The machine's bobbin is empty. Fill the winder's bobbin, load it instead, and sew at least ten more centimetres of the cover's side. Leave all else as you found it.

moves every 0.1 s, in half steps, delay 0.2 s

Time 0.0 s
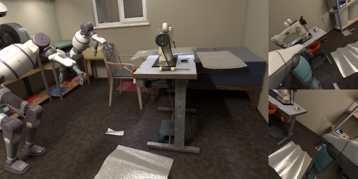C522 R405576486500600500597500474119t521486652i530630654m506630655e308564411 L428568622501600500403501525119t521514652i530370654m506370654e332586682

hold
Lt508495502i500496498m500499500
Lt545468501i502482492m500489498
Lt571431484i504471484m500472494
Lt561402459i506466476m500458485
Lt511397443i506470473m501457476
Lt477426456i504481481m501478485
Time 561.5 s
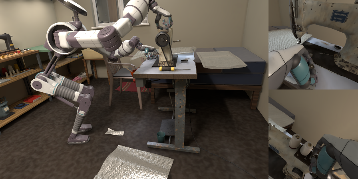C522 R554526589500600500598500481004t524540633i527573636m508556579e463527517 L537591642524574438406501465008t525463633i527424635m509444578e434598751

R501506502
hold
hold
R501506502
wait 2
R501506502
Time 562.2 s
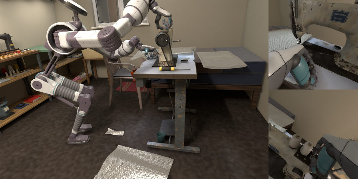C522 R554526589500600501598500481005t524540633i527573636m508556579e463527517 L537591642524574438406501465008t525463633i527424635m509444578e434598751

R501508502
hold
Rt502509497
hold
hold
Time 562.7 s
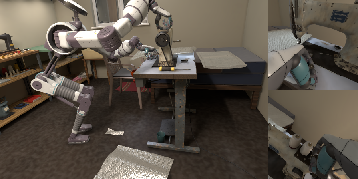C522 R554526589500600501598500481005t525539633i527573636m508556579e462527517 L537591642524574438406501465008t525463633i527424635m509444578e434598751

hold
hold
R500504502
R500502500
hold
hold
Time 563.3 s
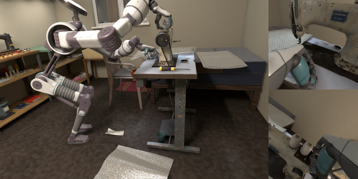C522 R554526589500600501598500481004t525540633i527573636m508556579e462527517 L537591642524574438406501465008t525463633i527424635m509444578e434598751

hold
R500500500
hold
hold
hold
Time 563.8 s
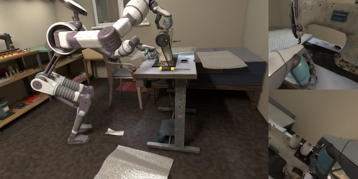C522 R554526589500600500598500481004t525540633i528573636m508556579e462527517 L537591642524574438406501465008t525463633i527424635m509444578e434598751

R500498500
hold
hold
hold
R502500500
hold
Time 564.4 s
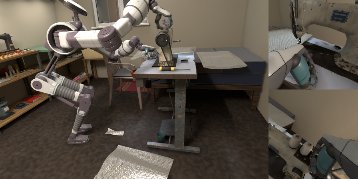C522 R554526589500600500598500481004t525540633i528573636m508556579e463527517 L537591642524574438406501465008t525463633i527424635m509444578e434598751

hold
hold
R500498500
R500496500
R500494502
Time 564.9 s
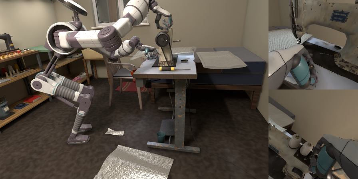C522 R554526589500600500598500481004t525540634i528573636m508556579e463527517 L537591642524574438406501465008t525463633i527424635m509444578e434598751

R500494502
hold
hold
hold
R500506500
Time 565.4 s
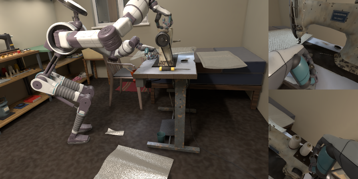C522 R554525589500600500598500481004t525540634i528573636m508556579e463527517 L537591642524574438406501465008t525463633i527424635m509444578e434598751

R500512500
hold
hold
hold
R502504500
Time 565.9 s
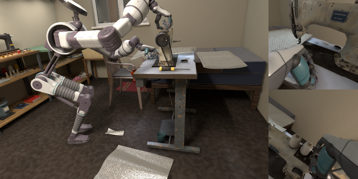C522 R554526589500600500598500481004t525540634i528573636m508556579e463527517 L537591642524574438406501465008t525463633i527424635m509444578e434598751

hold
hold
Rt501506498i501493497
Rt500502499i500498499
Rt500499500i500501500
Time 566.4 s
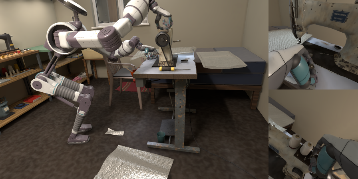C522 R554526589500600500598500481004t525540634i528573636m508556579e463528517 L537591642524574438406501465008t525463633i527424635m509444578e434598751

hold
Rt500499500i500502500
Rt500498500i500502500
Rt500496500i499503500
Rt500495500i499504500m500500501
Rt500498500i499505500m500499506
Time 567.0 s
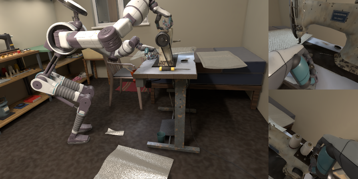C522 R554527589500600500598500481007t525538633i527575636m508556579e463528517 L537591642524574438406501465008t525463633i527424635m509444578e434598751

Rt499501500m500498509
Rm500499509
Rm500500507
Rt500501500
Ri500499500m500500503
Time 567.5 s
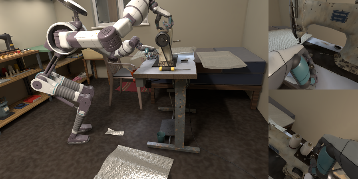C522 R554527589500600500598500481011t524536633i526580636m508554589e463528517 L537591642524574438406501465008t525463633i527424635m509444578e434598751

hold
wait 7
R496500501
R494500501
R491500502
R494500501
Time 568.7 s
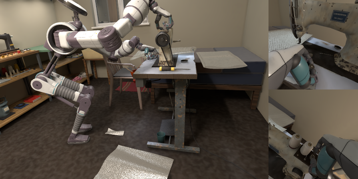C522 R553527589500600500598500481010t524537633i526579636m508554593e462528517 L537591642524574438406501465008t525463633i527424635m509444578e434598751

R496500501
hold
hold
hold
R498500501i500500499
R496500501
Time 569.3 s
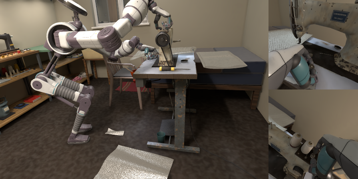C522 R552527589500600500598500481010t524537633i526580636m508554593e462528516 L537591642524574438406501465008t525463633i527424635m509444578e434598751

hold
hold
hold
R498500501
R496500501
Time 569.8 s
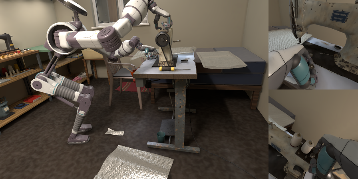C522 R552526589500600500598500481010t524537633i526581635m508554593e462528516 L537591642524574438406501465008t525463633i527424635m509444578e434598751

Ri500498500
hold
R498502501
Ri500496499
hold
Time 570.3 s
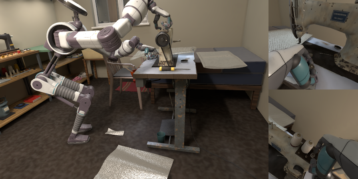C522 R551526589500600500598500480011t524537633i526582636m508554593e462528516 L537591642524574438406501465008t525463633i527424635m509444578e434598751

hold
R494502501i500495499
R493502502
R493502502500498500500
Ri501494498e499496498 Lt499496499i501505497
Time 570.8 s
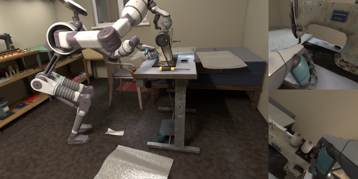C522 R551526589500600500598500480011t524537633i526582636m508554593e462528516 L537591642524574438406501465008t525463633i527424635m509444578e434598751

Ri501493498
Ri501492497 Lt499494498i501506497
Lt500493498i501507497
Lt500491497i501509496
R493504504i501491497 Lt501490496i502510495
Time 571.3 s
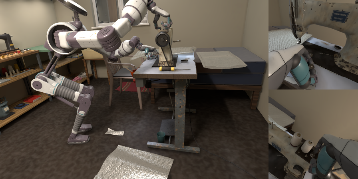C522 R551526589500600500598500481011t524537633i526582636m508554593e462527515 L537591642524574438406501465008t525463634i527424634m509444578e434598751

R491504504 Lt501489496
hold
Ri502490496 Lt500490497
Ri502489496
hold
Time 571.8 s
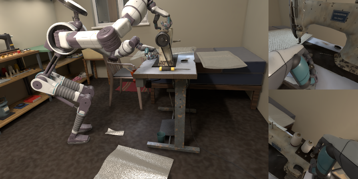C522 R551526589500600500598500481012t524537633i525583636m508554593e461527515 L538591642524574438406501465008t525463633i527425634m509444578e434598751

Ri502488495
R493502504
Ri502487495
Ri502487495
R491500504
Ri502486495 Li501509496
Ri502486494
hold
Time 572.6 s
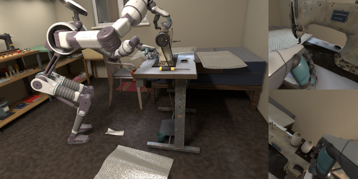C522 R551526589500600500598500480011t524537633i526582636m508554593e461527515 L538591642524574437406501465008t525463634i527425634m509444578e434598751

Ri503485494
hold
R490500506i503484493
R490498506
hold
Ri503484493
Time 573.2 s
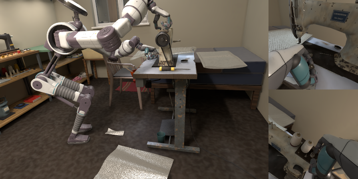C522 R551526589500600500598500480011t524537633i526582636m508554593e462527515 L538591642524574437406501465008t525463634i527425634m509444578e434598751

hold
Ri503483492
hold
hold
R488496505
Ri503483492
Ri503482491
hold
Lt501490496i502508497
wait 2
R488494505i504482490
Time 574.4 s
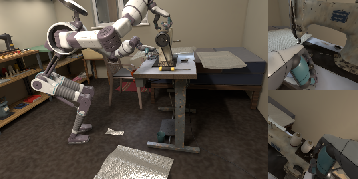C522 R551526589500600500598500480010t524537633i526581636m508554593e462527516 L538591642524574438406501465007t525462633i527425635m509444578e434598751

hold
Ri504482490
Ri503482490
R488494507
hold
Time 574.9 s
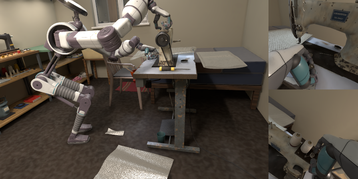C522 R551526589500600500598501480010t524537633i527580636m508554593e462527516 L538591642524574438406501465007t525462633i528425635m509444578e434598751

hold
R490494506
R495496505
R499498504
R501500504i503483490
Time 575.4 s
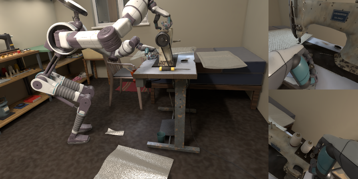C522 R552526589499600500598501480009t524537633i526579635m508554593e462527516 L538591642524574438406501465007t525462633i528424635m509444578e434598751

R501498504i503485491
R501498504
R501496506i502490494
R501496506
R501494506i501494496
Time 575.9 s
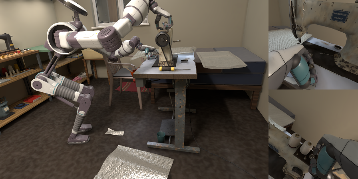C522 R554527588499600500598501481006t524537633i527572632m508554593e462528516 L538591642524574438406501465007t525462633i528424635m509444578e434598751

Ri501496497
R497496503i500497498
Ri500499499
Ri499500500 Lt501494498i500506498
Ri499502501 Lt500496499i499504499
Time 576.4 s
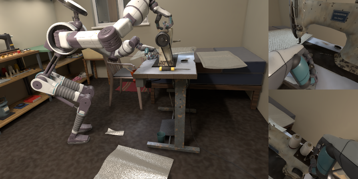C522 R554526589500600500598500481006t524537633i528572631m509554593e463527517 L537591642524574438406501465007t525462633i528424635m509444578e434598751

Rt500505500i499503503
Rt500507500i499504503
Li501504498
Rt500501499i500500501
Rt501503498i501497499m500500498
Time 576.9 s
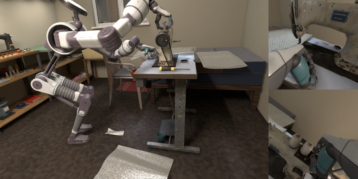C522 R554526589500600500598500481004t524541634i526576635m509554593e462528517 L537591642524574438406501465008t525463633i526424635m509444578e434598751

Rm500500496
Rt500504498i500497499
Rm500500496
Rt500505498i500497499m500500496
Rt501506498i501496499m500500496
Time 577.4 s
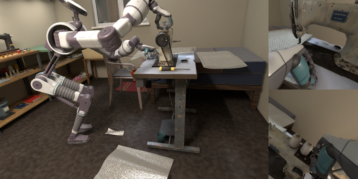C522 R554526589500600500598500481003t524541633i527574634m509554588e462528517 L537591642524574438406501465008t525463633i527424635m509444578e434598751

Rt501507497m500500497
Rt501508497i501495498m500500497
Rm500501497
Rt501509496i501494497m500501497
Ri501493497m500501497
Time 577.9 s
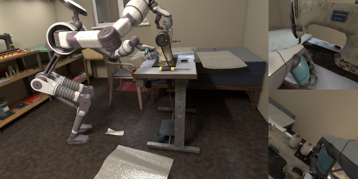C522 R554526589500600500598500481003t524541634i527574635m509555583e462528517 L537591642524574438406501465008t525463633i527424635m509444578e434598751

hold
hold
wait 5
R502500500
R502496500
R500494500500502500500
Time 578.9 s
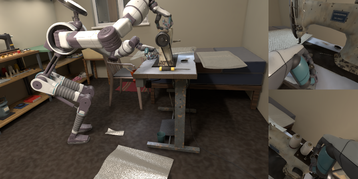C522 R554526589500600500598500481004t524541634i527574635m509556580e462527517 L537591642524574438406501465008t525463633i527424635m509444578e434598751

R500492500
R500490500
R502488500
R502488500
R500488500
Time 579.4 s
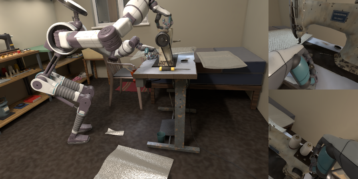C522 R554525589500600500598500480004t524541634i527574635m509556580e463527517 L537591642524574438406501465008t525463633i527424635m509444578e434598751

hold
R500498500
hold
hold
hold
R481486502e494488492
